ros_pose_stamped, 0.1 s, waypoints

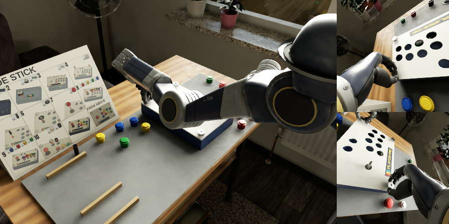R 357 -131 80, 0 0 -100, 95 -32 0, 16, tips 15 31 124, 24 61 125, 6 62 125, -10 42 56, -22 42 51. L 621 33 80, 0 0 -100, -37 93 0, 16, tips 15 -31 124, 23 -62 125, 6 -62 125, -10 -41 56, -22 -42 51. Base. Camera -35 630 715, 53 -58 -62, -73 -68 2
right_pose: {position: {x: 0.3571, y: -0.1306, z: 0.0804}, orientation: {x: 0.814, y: 0.582, z: -0.001, w: 0.002}}
right_gripper: {position: 0.0157}
right_thumb: {thumb_x: 0.0150, thumb_y: 0.0308, thumb_z: 0.1236}
right_index: {index_x: 0.0244, index_y: 0.0612, index_z: 0.1251}
right_middle: {middle_x: 0.0062, middle_y: 0.0616, middle_z: 0.1247}
right_ring: {ring_x: -0.0103, ring_y: 0.0416, ring_z: 0.0565}
right_little: {little_x: -0.0218, little_y: 0.0417, little_z: 0.0511}
left_pose: {position: {x: 0.6214, y: 0.0328, z: 0.0804}, orientation: {x: -0.187, y: 0.982, z: 0.000, w: 0.001}}
left_gripper: {position: 0.0163}
left_thumb: {thumb_x: 0.0153, thumb_y: -0.0309, thumb_z: 0.1241}
left_index: {index_x: 0.0234, index_y: -0.0622, index_z: 0.1249}
left_middle: {middle_x: 0.0059, middle_y: -0.0623, middle_z: 0.1249}
left_ring: {ring_x: -0.0102, ring_y: -0.0415, ring_z: 0.0564}
left_little: {little_x: -0.0217, little_y: -0.0415, little_z: 0.0512}
base: {forward: 0.0000, left: 0.0000, turn_left: 0.000}

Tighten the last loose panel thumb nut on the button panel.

right_pose: {position: {x: 0.3572, y: -0.1311, z: 0.0806}, orientation: {x: 0.813, y: 0.583, z: -0.002, w: 0.002}}
right_gripper: {position: 0.0009}
right_thumb: {thumb_x: 0.0161, thumb_y: 0.0360, thumb_z: 0.1225}
right_index: {index_x: 0.0233, index_y: 0.0582, index_z: 0.1241}
right_middle: {middle_x: 0.0063, middle_y: 0.0597, middle_z: 0.1237}
right_ring: {ring_x: -0.0103, ring_y: 0.0411, ring_z: 0.0562}
right_little: {little_x: -0.0214, little_y: 0.0418, little_z: 0.0510}
left_pose: {position: {x: 0.6219, y: 0.0316, z: 0.0831}, orientation: {x: -0.189, y: 0.982, z: -0.001, w: 0.000}}
left_gripper: {position: 0.0025}
left_thumb: {thumb_x: 0.0152, thumb_y: -0.0337, thumb_z: 0.1231}
left_index: {index_x: 0.0234, index_y: -0.0611, index_z: 0.1239}
left_middle: {middle_x: 0.0059, middle_y: -0.0612, middle_z: 0.1239}
left_ring: {ring_x: -0.0103, ring_y: -0.0410, ring_z: 0.0562}
left_little: {little_x: -0.0211, little_y: -0.0406, little_z: 0.0517}
base: {forward: -0.0002, left: 0.0001, turn_left: 0.000}
